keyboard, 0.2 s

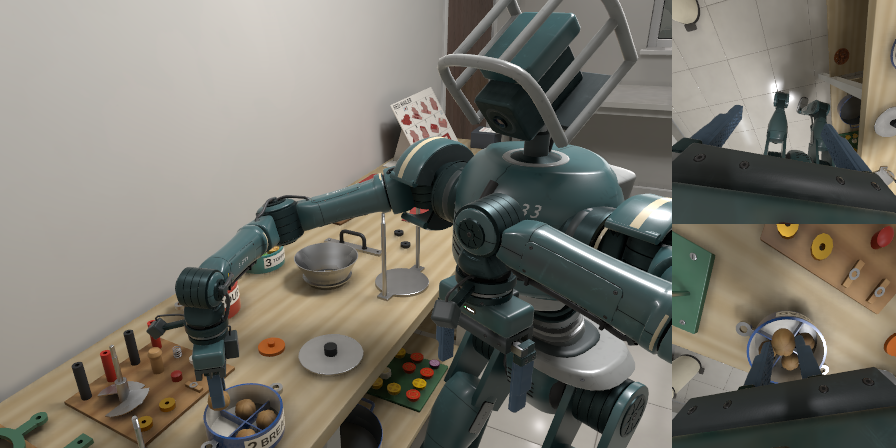R -236 633 744, -1 100 0, -17 -1 99, 31. L 159 465 562, 0 100 0, -55 0 84, 110. Base. Camera 1526, -2 40 92, 100 5 0

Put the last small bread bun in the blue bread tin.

R> f1 s2 x1
